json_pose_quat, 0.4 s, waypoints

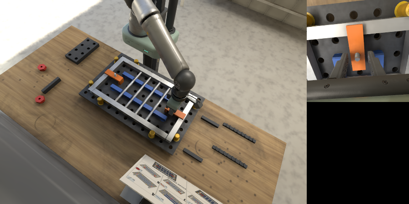R 440 475 88, 0 0 -100, 100 0 0, 40. Base. Camera 829 557 807, -44 -22 -87, -55 83 7
{"arm": {"position": [0.440, 0.475, 0.088], "rotation": [0.001, 0.706, 0.708, 0.001], "gripper": 0.040}, "base": [0.000, 0.000, 0.000]}

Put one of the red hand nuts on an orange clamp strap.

{"arm": {"position": [0.469, 0.419, 0.116], "rotation": [0.002, 0.729, 0.685, 0.002], "gripper": 0.052}}
